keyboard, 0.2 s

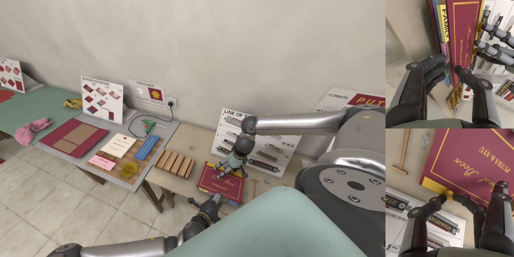R 210 670 337, 0 100 0, -98 0 -21, 11, tips 0 -15 144, 23 91 138, 0 13 145, -23 91 138. L 116 690 204, 49 58 65, 36 -81 46, 16, tips 0 18 144, 23 -16 147, 0 -16 147, -23 -16 146. Base. Head -26 46. Camera 757, 0 72 69, 100 0 0

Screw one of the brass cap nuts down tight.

R> d1 f2 q15 z15 thumb 0 -6 0 index 0 2 -2 middle 0 8 1 ring 0 8 -6
